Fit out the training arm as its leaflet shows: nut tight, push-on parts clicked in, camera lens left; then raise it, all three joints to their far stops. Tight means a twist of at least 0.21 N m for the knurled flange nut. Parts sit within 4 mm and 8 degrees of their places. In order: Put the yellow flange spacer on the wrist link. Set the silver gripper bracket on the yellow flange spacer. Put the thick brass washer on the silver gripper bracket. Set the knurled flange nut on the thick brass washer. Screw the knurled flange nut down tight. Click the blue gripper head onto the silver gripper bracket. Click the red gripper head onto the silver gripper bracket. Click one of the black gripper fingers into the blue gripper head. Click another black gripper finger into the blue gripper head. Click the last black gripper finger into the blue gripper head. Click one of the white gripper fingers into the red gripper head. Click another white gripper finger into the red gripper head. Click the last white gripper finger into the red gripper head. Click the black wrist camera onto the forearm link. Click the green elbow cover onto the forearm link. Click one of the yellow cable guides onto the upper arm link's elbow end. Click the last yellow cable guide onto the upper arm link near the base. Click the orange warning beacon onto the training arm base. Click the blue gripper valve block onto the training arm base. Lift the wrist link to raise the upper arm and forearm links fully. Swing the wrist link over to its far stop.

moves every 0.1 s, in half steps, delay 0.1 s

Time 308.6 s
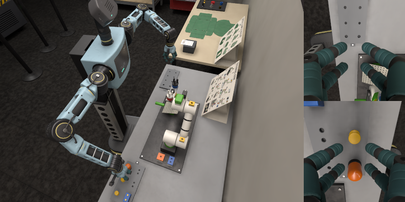C553 R440770314500600500407500536032t518476631i519524631m481525631r481476631e400652328 L521721516500600500593500464021t518519631i519482631m481482631r481518631e471653573

R500556504
R498530504
hold
hold
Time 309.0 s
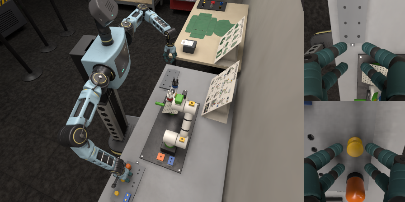C553 R440781314500600500407500536032t518476631i519524631m481525631r481476631e410656325 L521721516500600500593500464021t518519631i519482631m481482631r481518631e471653573

Rt500505500i500495500m500495500r500505500
R500500500
Rt500505500i500495500
Rt500505500i500495500m500495500r500505500
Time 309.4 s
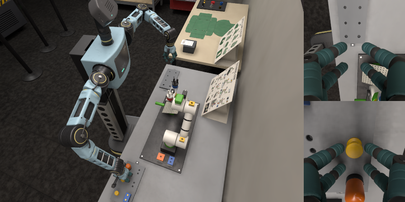C553 R440782314500600500407500536029t518478631i519522631m481523631r481478631e411657325 L521721516500600500593500464021t518519631i519482631m481482631r481518631e471653573

Rt500505500i500495500m500495500r500505500
Rt500505500i500495500r500505500
Rt500505500i500495500m500495500r500505500
Rt500501500i500499500m500495500r500505500
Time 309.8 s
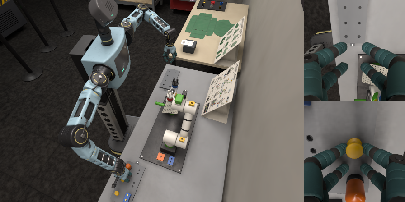C553 R440782314500600500407500536016t518484631i519516631m481517631r481484631e411657325 L521721516500600500593500464021t518519631i519482631m481482631r481518631e471653573

Rt500499500m500495500r500505500
Rm500495500r500505500
Rm500495500r500505500
Rm500495500r500505500
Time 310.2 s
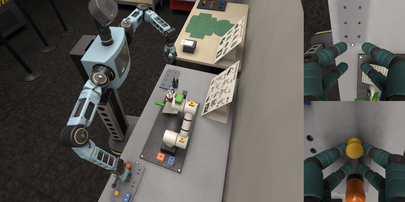C553 R440782314500600500407500536016t518484631i519516632m481512631r481489631e411657325 L521721516500600500593500464021t518519631i519482631m481482631r481518631e471653573

Rm500495500r500505500
Rm500495500
Rt500504499i500494498m500496498r500504498
Rt500507497i500489496m500492495r500508495
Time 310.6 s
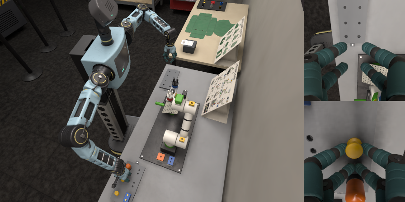C553 R440782314500600500407500536016t518484631i519516631m481507632r481493632e411657325 L521721516500600500593500464021t518519631i519482631m481482631r481518631e471653573

Rt500510496i500486494m500488493r500512493
Rm500489494
Ri500487495
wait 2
R498484502
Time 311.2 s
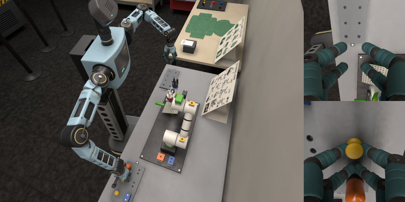C553 R440782314500600500407500536011t518486630i519514631m481506630r481495630e411657325 L521721516500600500593500464021t518519631i519482631m481482631r481518631e471653573

R498468502
R500442502
R502422504
R510398507
